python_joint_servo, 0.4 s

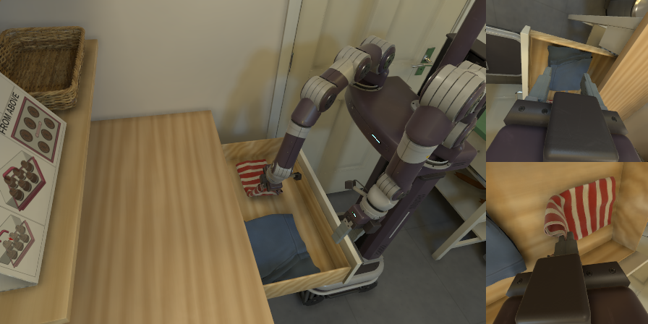R joints -29 84 10 70 141 -36 -114, 428 -79 757, -1 -44 -90, -2 -90 44, 3. L joints 28 26 36 126 -16 -25 83, 329 302 941, 31 3 -95, 95 9 31, 59. Torso joints 816. Base. Camera 804 700 1755, -22 -66 -72, -97 25 7
right.servo_j([-0.511, 1.468, 0.174, 1.219, 2.452, -0.637, -1.981])
right.gripper.move(0.003)
left.servo_j([0.488, 0.447, 0.623, 2.199, -0.287, -0.436, 1.455])
left.gripper.move(0.059)
torso.move(0.816)
base.move(0.000, 0.000, 0.000)

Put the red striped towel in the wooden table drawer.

right.servo_j([-0.559, 1.582, 0.126, 1.095, 2.507, -0.710, -1.999])
